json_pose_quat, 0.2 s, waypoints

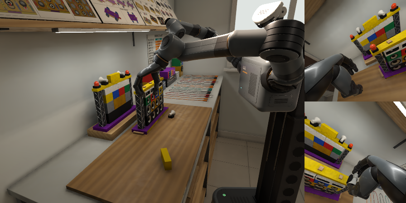R 575 -187 326, 0 0 -100, 85 -52 0, 35, tips 17 20 123, 26 72 125, 6 72 125, -14 66 121. L 625 171 274, 2 0 -100, -99 10 -2, 39, tips 16 -19 123, 26 -75 125, 6 -75 124, -15 -75 121. Base. Camera 545 947 508, 8 -94 -34, -100 -6 -5
{"right": {"position": [0.575, -0.187, 0.326], "rotation": [0.001, 0.873, 0.488, -0.001], "gripper": 0.035, "thumb": [0.017, 0.020, 0.123], "index": [0.026, 0.072, 0.125], "middle": [0.006, 0.072, 0.125], "ring": [-0.014, 0.066, 0.121]}, "left": {"position": [0.625, 0.171, 0.274], "rotation": [0.006, -0.669, 0.743, -0.007], "gripper": 0.039, "thumb": [0.016, -0.019, 0.123], "index": [0.026, -0.075, 0.125], "middle": [0.006, -0.075, 0.124], "ring": [-0.015, -0.075, 0.121]}, "base": [0.000, 0.000, 0.000]}

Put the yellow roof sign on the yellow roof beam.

{"right": {"position": [0.598, -0.175, 0.328], "rotation": [-0.001, 0.834, 0.552, 0.003], "gripper": 0.020, "thumb": [0.019, 0.038, 0.119], "index": [0.025, 0.060, 0.122], "middle": [0.006, 0.066, 0.123]}, "left": {"position": [0.601, 0.220, 0.250], "rotation": [0.001, -0.707, 0.707, -0.003], "index": [0.026, -0.074, 0.125], "middle": [0.006, -0.074, 0.124]}, "base": [0.000, 0.000, -0.001]}
